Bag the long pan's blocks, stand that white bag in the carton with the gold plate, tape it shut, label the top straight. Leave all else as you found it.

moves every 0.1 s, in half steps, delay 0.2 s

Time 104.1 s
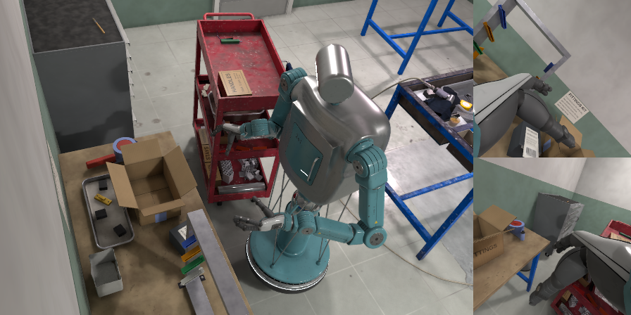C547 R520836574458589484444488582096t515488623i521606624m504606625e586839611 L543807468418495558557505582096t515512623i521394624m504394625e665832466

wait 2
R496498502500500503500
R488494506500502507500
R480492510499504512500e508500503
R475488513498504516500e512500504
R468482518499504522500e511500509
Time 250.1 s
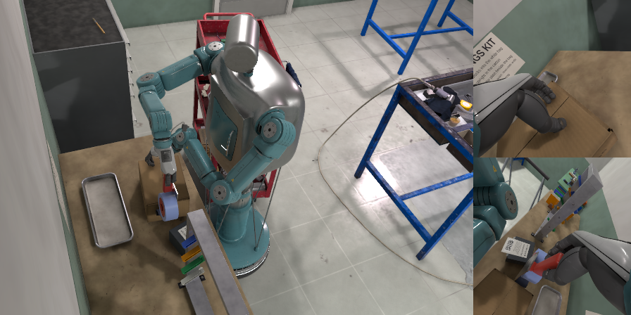C547 R472800494496599516525516405017t512531624i524561625m504564625e447766576 L457848551499600507600500506047t515484624i521420626m505423624e525815491

R494470518497500498500t509530487e487488517 Lt500505501m499494502
R487474533488500496500 Lt500505500m500494501
R485478549478500493500m501490496 Lt500505500
R484486561473500492500 Lm500494501
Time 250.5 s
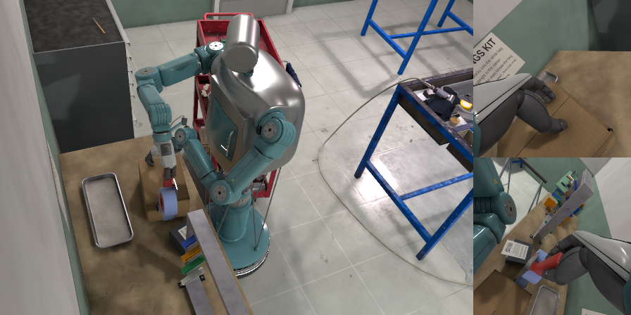C547 R472793496498599512525512404017t513530624i520562625m503563624e443762581 L457848551499600507600500506051t515487625i521419626m504421625e525815491

R481492564473500492500e475548589 Lm500494501
R481496564475500493500e483550591
R481498564475500493500t505531487m501493497
R483502562478500493500
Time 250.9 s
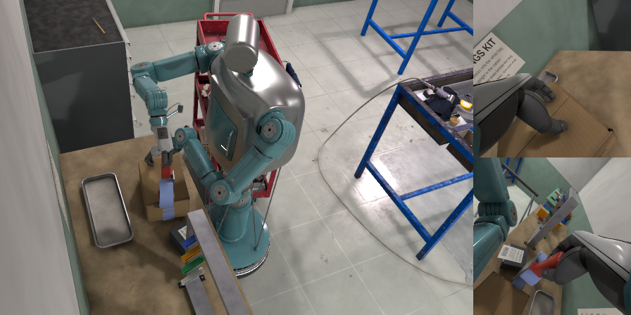C547 R469791506503600493526493404016t516530624i519562625m504561624e437769596 L457848551499600507600500506054t515488625i521419626m504419625e525815491

R482506559480500493500
R483504555488500496500 Lt501502500
R484500551 Lm500496502
R486500547503500500500
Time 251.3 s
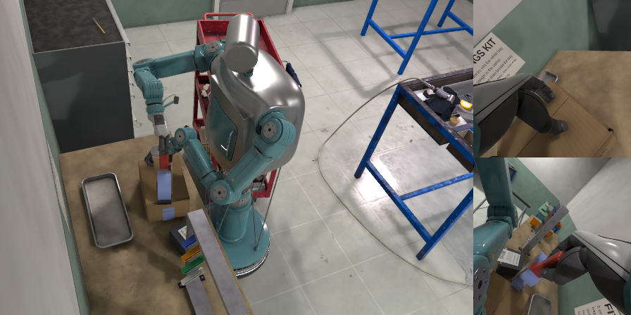C547 R465791520508596474524473407016t516530624i519562625m504561624e437779621 L457848551499600507600500506055t515489625i521419626m504418625e525815491

R487502543506500499500t503531487
R489502537
R490500530504500501500 Lt501501500
R494500518504500501500
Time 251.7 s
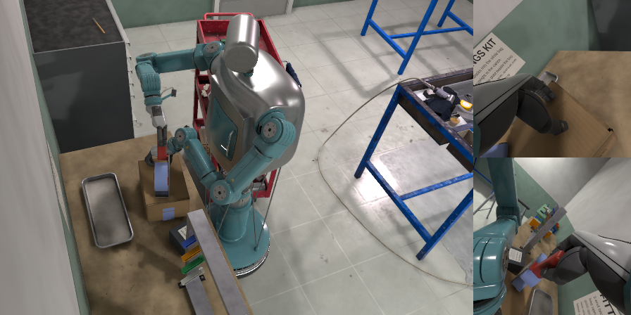C547 R462791529508596474524473407016t517530624i519562625m504560624e437779628 L457848551499600507600501506055t515489624i521419626m504418626e525815491

hold
L498508499501500498500t501500500
hold
Rt502531487m500494498 Lm500497501
